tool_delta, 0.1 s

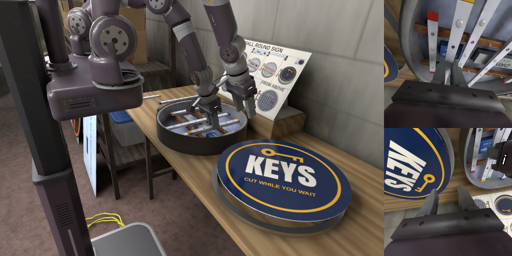R 189 328 765, 32 93 19, -50 -1 86, 50. L 99 448 891, 27 95 16, -51 0 86, 17. Base. Camera 530, 1 46 89, 100 -2 0

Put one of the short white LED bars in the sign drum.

R501500500 L504500513500500500483 B500500500
